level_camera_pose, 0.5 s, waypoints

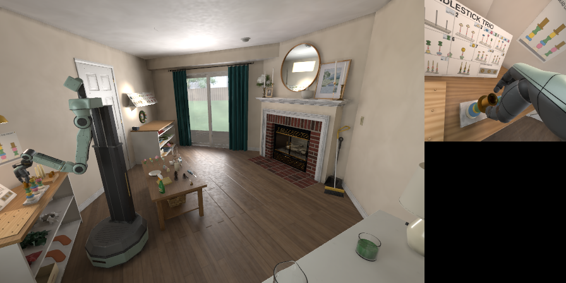R -1560 655 1290, -1 100 1, -97 -1 24, 26, tips 19 24 148, 20 87 150, 8 52 90, -14 48 80. Base. Camera 853, -1 29 96, 100 4 0
R110664573499600501403499524026t500500500i500500500m500500500r500500500 B500500500

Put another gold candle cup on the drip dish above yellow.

R091661615499600501402499521027i499500500
